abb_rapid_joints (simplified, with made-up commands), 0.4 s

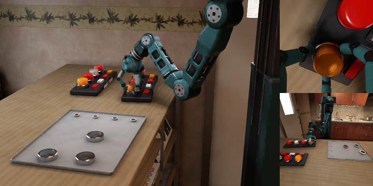R joints 49 21 114 21 -95 149, 401 -313 886, 4 -12 -99, -98 18 -6, 52, tips 0 -31 151, 31 18 152, -30 17 150. Torso joints 625. Base. Camera 390 1317 1405, -1 -95 -31, -100 2 -1
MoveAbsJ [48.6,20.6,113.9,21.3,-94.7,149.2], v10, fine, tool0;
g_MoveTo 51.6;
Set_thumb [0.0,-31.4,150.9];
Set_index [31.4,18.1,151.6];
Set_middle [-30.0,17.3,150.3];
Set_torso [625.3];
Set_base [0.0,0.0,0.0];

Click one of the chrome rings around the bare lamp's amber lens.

MoveAbsJ [48.7,20.7,113.9,21.5,-94.7,149.2], v10, fine, tool0;
g_MoveTo 57.7;
Set_thumb [0.0,-35.0,151.0];
Set_index [34.5,19.9,152.2];
Set_middle [-32.9,18.9,150.9];
Set_base [-0.1,0.0,0.0];
